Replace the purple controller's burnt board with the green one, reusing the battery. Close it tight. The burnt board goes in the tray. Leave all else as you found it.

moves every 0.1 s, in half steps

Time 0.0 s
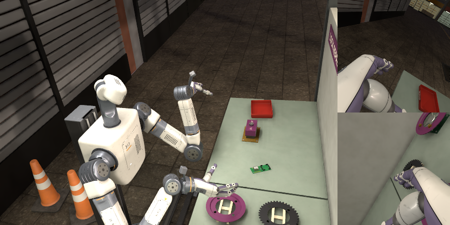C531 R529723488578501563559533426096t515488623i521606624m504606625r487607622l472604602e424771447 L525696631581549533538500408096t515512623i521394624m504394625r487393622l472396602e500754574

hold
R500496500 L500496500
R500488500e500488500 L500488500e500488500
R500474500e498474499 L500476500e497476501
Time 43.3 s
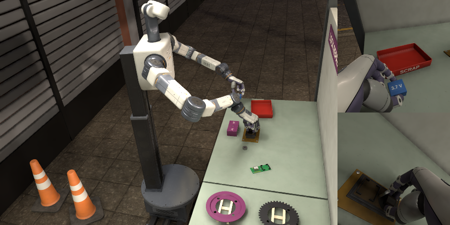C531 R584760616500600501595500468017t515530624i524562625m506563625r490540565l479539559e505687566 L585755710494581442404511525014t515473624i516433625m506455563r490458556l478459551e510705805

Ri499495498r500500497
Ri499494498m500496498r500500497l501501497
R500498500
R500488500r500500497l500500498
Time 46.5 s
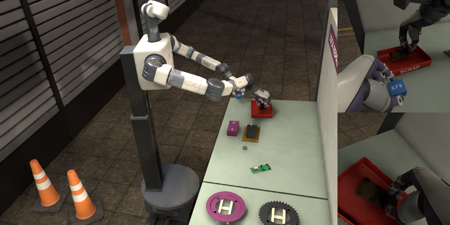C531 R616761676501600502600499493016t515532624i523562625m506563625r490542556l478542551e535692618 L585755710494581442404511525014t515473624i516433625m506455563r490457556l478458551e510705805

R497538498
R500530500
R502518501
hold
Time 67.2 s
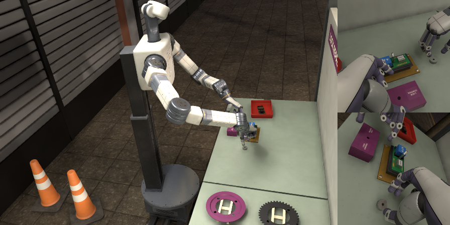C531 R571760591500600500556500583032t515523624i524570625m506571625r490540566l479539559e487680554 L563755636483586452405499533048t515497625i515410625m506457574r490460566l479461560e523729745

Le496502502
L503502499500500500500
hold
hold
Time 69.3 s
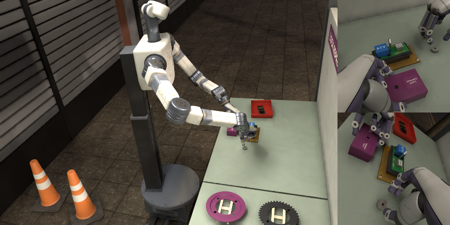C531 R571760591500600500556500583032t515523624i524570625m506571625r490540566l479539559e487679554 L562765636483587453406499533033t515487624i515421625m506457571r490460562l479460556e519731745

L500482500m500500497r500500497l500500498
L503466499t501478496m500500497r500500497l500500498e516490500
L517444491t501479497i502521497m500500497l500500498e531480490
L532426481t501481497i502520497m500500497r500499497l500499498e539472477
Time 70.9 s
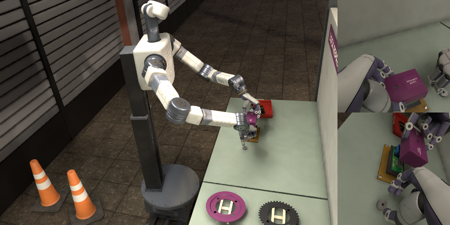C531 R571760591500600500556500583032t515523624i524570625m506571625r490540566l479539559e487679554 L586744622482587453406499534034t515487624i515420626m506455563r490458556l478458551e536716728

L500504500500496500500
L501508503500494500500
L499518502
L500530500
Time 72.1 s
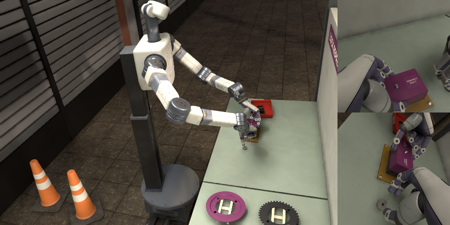C531 R571760591500600500556500583032t515523624i524570625m506571625r490540566l479539559e487679554 L586756623484587453405499531034t516487624i515420626m506455563r490457556l478458551e532720727

hold
L500500500500502500500
L500502500
L499502502e506496506
L497502501
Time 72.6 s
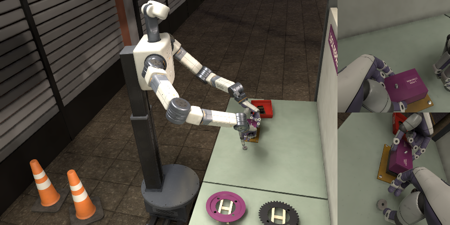C531 R571760590500600500556500583032t515523624i524570625m506571625r490540566l479539559e487679554 L586756623483587453405499532034t516487624i515420626m506455563r490457556l478458551e532719728

L502502501
L505502499
L503502499
hold
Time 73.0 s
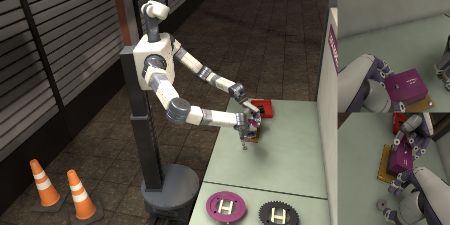C531 R571760591500600500556500583032t515523624i524570625m506571625r490540566l479539559e487679554 L587757623483587453405499532034t516487624i515420626m506455563r490457556l478458551e533719727

L497502501
L499504502
hold
L500502500
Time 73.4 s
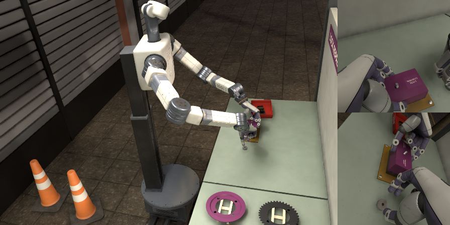C531 R571760591500600500556500583032t515523624i524570625m506571625r490540566l479539559e487679554 L586757623483587453405499532034t516487624i515420626m506455563r490457556l478458551e533719728

hold
hold
R498520499 Lt501487499i500513498
R499538497e508512507 Lt500496500i500504500
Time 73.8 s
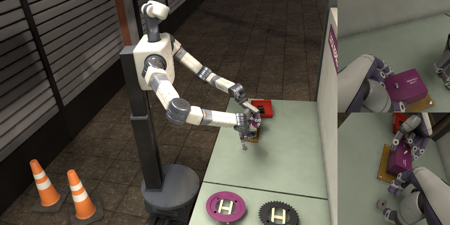C531 R571762590500600500556500583032t515523624i524570625m506571625r490540566l479539559e487680554 L586758623483587453405499532034t516487624i515420626m506455563r490457556l478458551e533719727

R499546497e513516510 L500498500t500501500i500499500
R501540498 Lt500503500i500497500
R500526500 Lt500505500i500495500
L500496500t500510500i500490500m500501505r500502503l501502502
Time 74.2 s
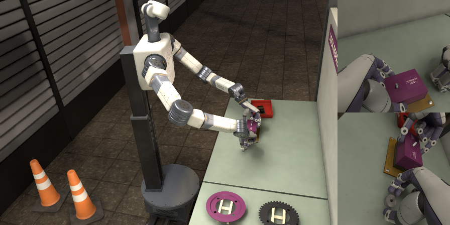C531 R571770590499600500556500583032t515523624i524570625m506571625r490540566l479539559e489683556 L586757623483587453405499532039t515490625i515417626m506455563r490457556l478458551e533719727

L500482500t500507500i500492500m500502507r500502506l500501503
L501468503i500496500m500501508r500500505l501502506
L506452522498500499500m500500506r500500503
L510442543498498496500m500499504r500500502l500500502
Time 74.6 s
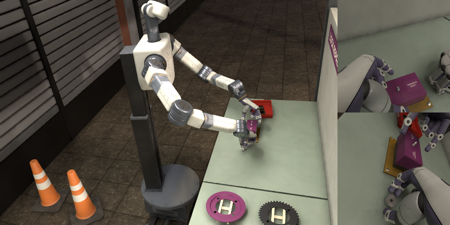C531 R571770590499600500556500583032t515523624i524570625m506571625r490540566l479539559e489683556 L587751624484586452405500532049t515497625i515410626m506457572r490458562l479461556e534718730

Ri499500500 L515444562496496495500t500499500r500500502l500500502
L517452575496496495500r500500502
L520456581495496493500m500500501r500500502
L520460581495496493500l500500501e502496575
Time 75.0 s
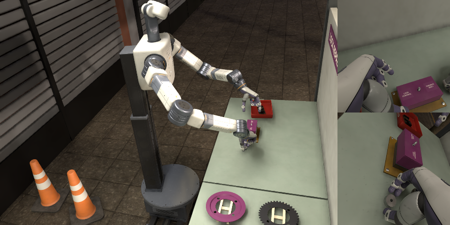C531 R571770590499600500556500583032t515523624i523570625m506571625r490540566l479539559e489683556 L590740640489586449404505529049t515497625i515410626m506456574r490459564l478461558e535719744

L520462581495494493500r500501501l500500501e501492577
L522466582495494493500r500501501e496492574
L521470584494496494500
Rt500499501 L521472587494496494500r500500501
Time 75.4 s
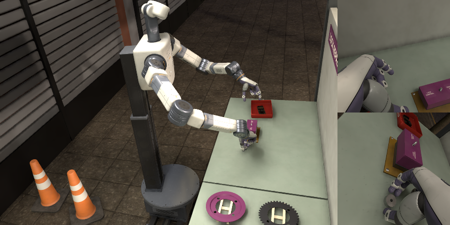C531 R571770590499600500556500583032t515523624i523570625m506571625r490540566l479539559e489684556 L595732657496584446404512525049t515497625i515410626m506456574r490460565l478461559e534717760

Ri501500501 L520476588495496493500
Ri501500500 L520480581495496493500
R500502500 L512488551
R500502500
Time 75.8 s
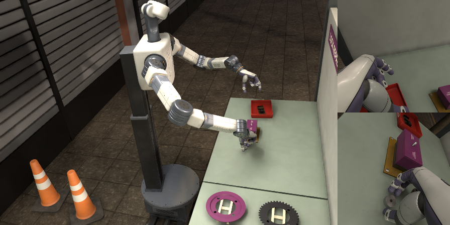C531 R571769590500600500556500583032t515523625i524570625m506571625r490540566l479539559e489683556 L599727674502582443404517522049t515497625i515410626m506456574r490460566l478461559e530715773

hold
hold
Rt500500499
hold
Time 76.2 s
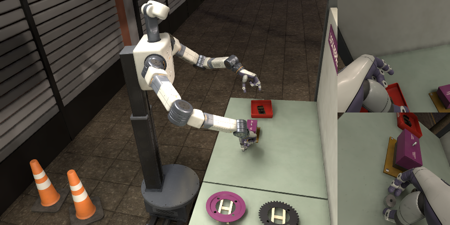C531 R571769590499600500556500583032t515523625i524570625m506571625r490540566l479539559e489683556 L599728673501582443404517522049t515497625i515410626m506456574r490460566l478461559e530715773

Rt500506499i500490500m500490500
Rt500509500
Rt500504500i499499500m500499500r500500499
Rt501510498i499497499m500498499r500500497l500501498
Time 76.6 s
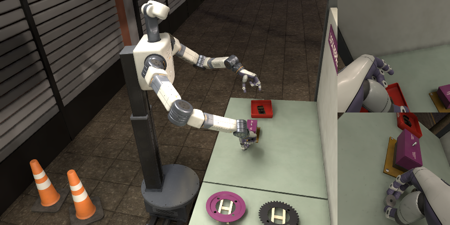C531 R571769590500600500556500583020t515528624i524564626m506564625r490540566l479539559e489683556 L599728673501582443404517522049t515497625i515410626m506456574r490460566l478461559e530715773

Rt502516495i498494497m500495497l501500497
Ri499491497m500493497r500500497l501500497
Rt501514496i499490497m500492497r500500497l501500498
R500498500r500500497l500500498
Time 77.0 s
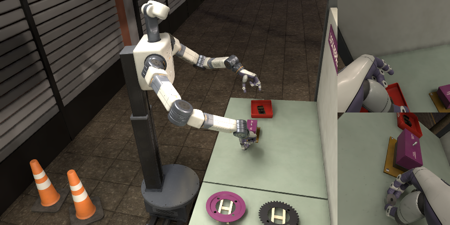C531 R571770590500600500556500583017t515532624i524564625m506564624r490540562l479539556e489684556 L599728673501582443404517522049t515497625i515410626m506456574r490460566l478461559e530715773

R500490500r500500497l500500498
R500476500i498492498r500500497l500500498
R504460505500494500500
R509446517500486500500m499494498r500501497l500501498
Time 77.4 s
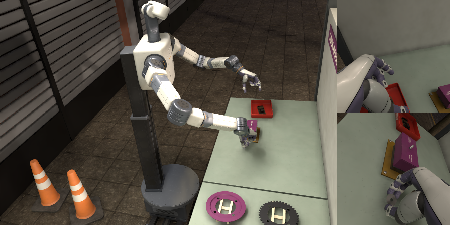C531 R571765590500600500555500584017t515531624i524563625m507563624r491540559l479539554e489682555 L599728673501582443404517522049t515497625i515410626m506456574r490460566l478461559e530715773

R513442529500476500500
R518448536500470500500
R521454540500468500500r499501499l500501499
R521458540500466500500e544488519
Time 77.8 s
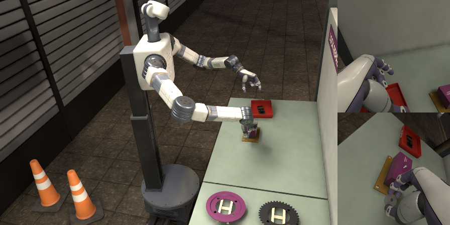C531 R574754598500600500537500593017t515531624i523564625m506563625r490541557l479540552e494679557 L599728673501582443404517522049t515497625i515410626m506456574r490460566l478461559e530715773

R521464540500466500500
R521472540500466500500t501514496r500501499l500501499
R521480540502466501500
R521484540502466501500
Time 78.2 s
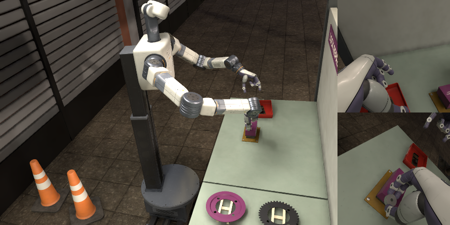C531 R579747606500600500512500599017t515531624i523564625m506563625r490542556l478542551e504678563 L599728673501582443404517522049t515497625i515410626m506456574r490460566l478461559e530715773

R521488540499466502500
R521492540498466499500
R520494542500466500500
R520496542500468500500
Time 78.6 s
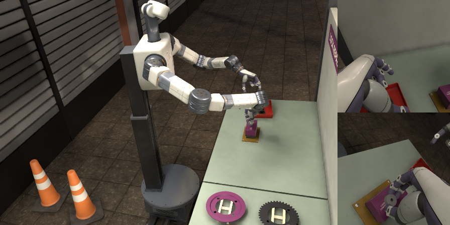C531 R583745615500600500486500599017t515531624i523564625m506563625r490542556l478542551e514679572 L599728673501582443404517522049t515497625i515410626m506456574r490460566l478461559e530715773

R518502536500470500500e549498547
R515516530500474500500
R511522518500484500500
R505518507500494500500
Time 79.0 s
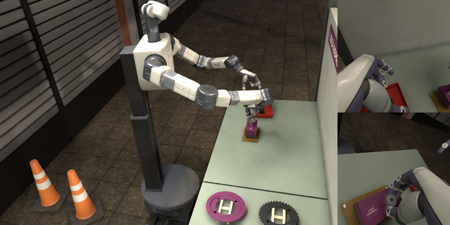C531 R586748621500600500468500595017t515531624i523564625m506563625r490542556l478542551e522680581 L599728673501582443404517522049t515497625i515410626m506456574r490460566l478461559e530716773

hold
R498502499498500499500
hold
hold
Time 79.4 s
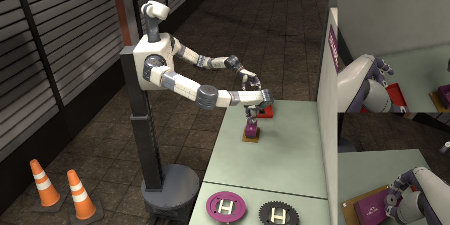C531 R586749622500600499467500595017t515531624i523564625m506563625r490542556l478542551e523681581 L599727673501582443404517522049t515497625i515410626m506456574r490460566l478461559e530715773

Rt500514496r500501500
hold
R500504500 L500500500
R500508500
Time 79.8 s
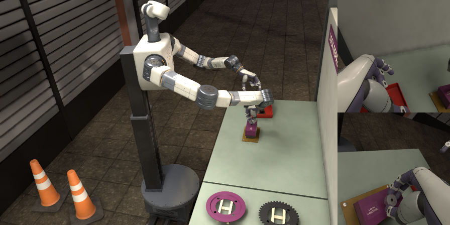C531 R586749622500600499467501595017t514531624i523563625m506564625r490543556l478542551e523681581 L599728673501582443404517522049t515497625i515410626m506456574r490460566l478461559e530715773

R502510501
R502510501
R500510500
R500512500
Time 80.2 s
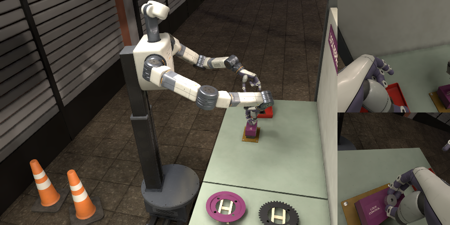C531 R586752621500600499467501595017t514531624i523563625m506564625r490543556l478542551e523682582 L599728673501582443404517522049t515497625i515410626m506456574r490460566l478461559e530715773

R502510501
hold
hold
hold
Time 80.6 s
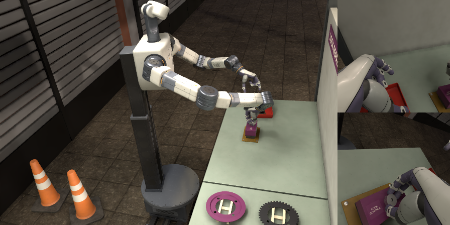C531 R586752621500600499467501595017t514531624i524563625m506563625r490543556l478542551e523682582 L599727673501582443404517522049t515497625i515410626m506456574r490460566l478461559e530715773

R502502501500522500500
R502502501500550500500
R500504500500580500500e445494436
R503504499500600500500
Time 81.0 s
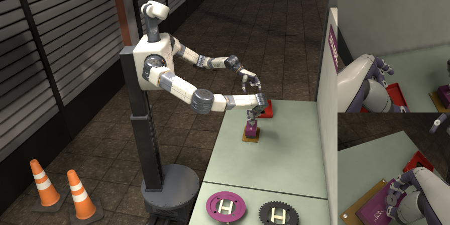C531 R586752621499600499509501600017t514531624i524563625m506563625r490543556l478542551e516682574 L599727673501582443404517522049t515497625i515410626m506456574r490460566l478461559e530716773

R503502499501596498500e443474439
R503502499501584498500
R503504499501574498500e473464470
R503502499503546499500t502515495i499493498
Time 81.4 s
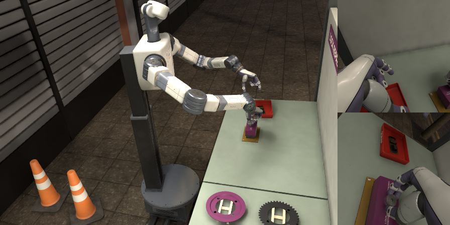C531 R586752622499600499563501578017t514531624i524563625m506563625r490543556l478542551e507676565 L599727673502582443404517522049t515497625i515410626m506456574r490460566l478461559e530715773

R503502499503518499500
hold
hold
R530502497t502512496i499495498m500495498
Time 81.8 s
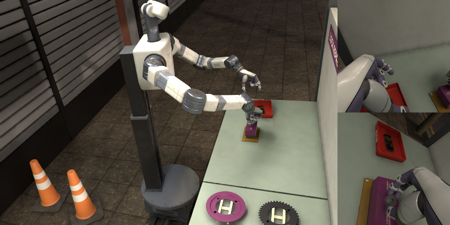C531 R587752621499600500565500576017t514530624i524563625m506562624r490543556l478542551e507675564 L598727673501582443404517522049t515497625i515410626m506456574r490460566l478461559e530715773

R548502500t501505499i500498499m500498499
R512502528t498501500i500501500m500504501e519492511
R457502554t500497500i500505501m500506501e496478491
R431500527m500504501
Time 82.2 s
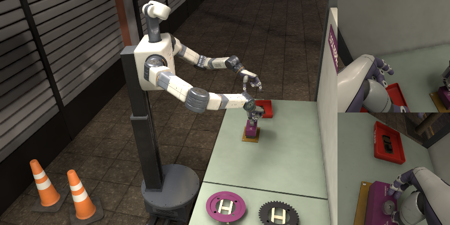C531 R587753625500600500566500576028t500521623i524564625m506564624r490543556l478542551e509673565 L600728673501582443404516522049t515497625i515410626m506456574r490460566l478461559e530716773

R435500488t514503501
R497496450t508507500
R555500437t502502500i500501500m500499500r500499502l500499501
R577506466
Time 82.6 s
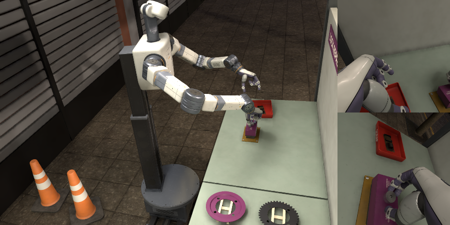C531 R588752618500600500565500576026t514528624i525571626m506568625r490543557l478541551e506675563 L598727674502582443404517522049t515497625i515410626m506456574r490460566l478461559e530715773

R556508512m499494498l500499501
R493502556m500499500r500498503l500500503e522484513
R439496564t501499500m500501500r500498503e496472491
R427496527l500500503
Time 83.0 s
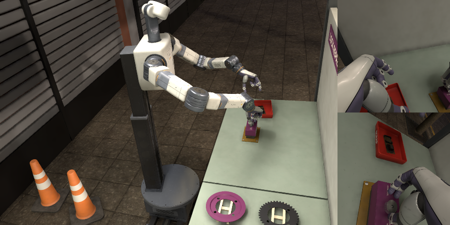C531 R585753626499600500565500576031t507520624i523566625m506566625r490540560l478541554e509673565 L599727673501582443404517522049t515497625i515410626m506456574r490460566l478461559e530716773

R445498487t513507500r500500502
R506502441t504504500r500500502
R559502435r500500503l500500502
R573504466
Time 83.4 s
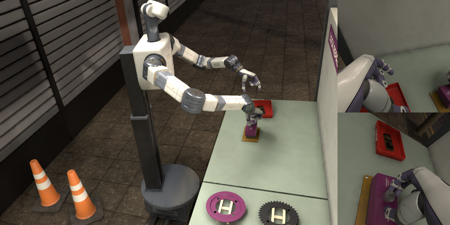C531 R588752618500600500565500576027t516527624i525571626m506568625r490540563l478541556e506674563 L599727674502582443404517522049t515497625i515410626m506456574r490460566l478461559e530715773

R552504514t499500500m500495499r500500502l501500501
R495500557m500499500l501498502e524484514
R444496565r500500501
R427498527m500501500r500500501l500499501
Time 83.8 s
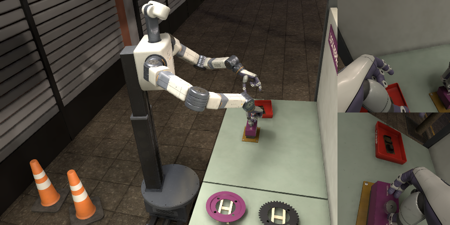C531 R585753626499600500565500576031t507520624i523566625m506566625r490540565l478539558e509672565 L599728673501582443404517522049t515497625i515410626m506456574r490460566l478461559e530716773

R444498486t513508500i500501500l500500501
R506498441
R558502437t501501500r500500501
R575504467m499493499
